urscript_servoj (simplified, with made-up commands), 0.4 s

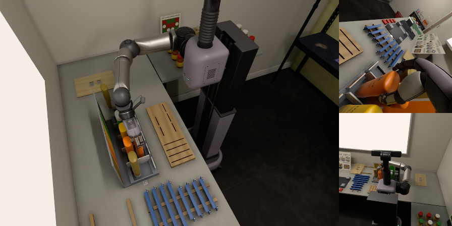R joints 90 10 88 84 -77 -53 -22, 444 192 161, 0 0 -100, -3 100 0, 59, tips 13 3 105, 20 75 105, 5 75 105, -8 34 55. Torso joints 811. Base. Camera 495 666 955, -24 -55 -80, -93 37 1
servoj([1.5768, 0.1680, 1.5441, 1.4642, -1.3386, -0.9331, -0.3852])
rq_move(68)
set_thumb([0.013, 0.003, 0.105])
set_index([0.020, 0.075, 0.105])
set_middle([0.005, 0.075, 0.105])
set_ring([-0.008, 0.034, 0.055])
set_torso([0.811])
set_base([0.000, 0.000, 0.0000])

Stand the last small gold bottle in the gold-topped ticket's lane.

servoj([1.7698, 0.2198, 1.5566, 1.6608, -1.4168, -0.9398, 0.0422])
rq_move(71)
set_thumb([0.013, 0.004, 0.105])
